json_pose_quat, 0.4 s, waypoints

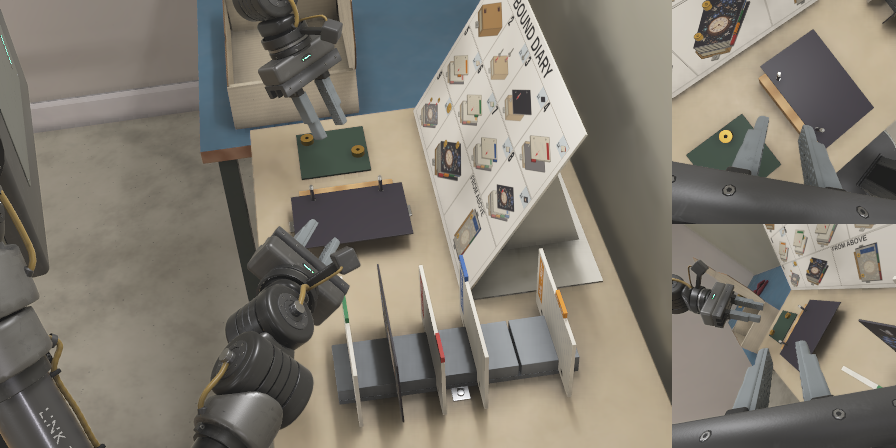R 437 -72 165, 47 84 -29, 58 -54 -62, 25. L 517 193 127, 24 -40 -88, -86 -51 0, 32. Base. Camera 279 -1019 1100, 14 71 -69, 96 -27 -9
{"right": {"position": [0.437, -0.072, 0.165], "rotation": [0.460, -0.791, -0.144, -0.378], "gripper": 0.025}, "left": {"position": [0.517, 0.193, 0.127], "rotation": [0.118, 0.843, -0.480, 0.210], "gripper": 0.032}, "base": [0.000, 0.000, 0.000]}

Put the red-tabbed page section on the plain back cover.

{"right": {"position": [0.482, -0.137, 0.167], "rotation": [0.385, -0.776, -0.351, -0.356]}}
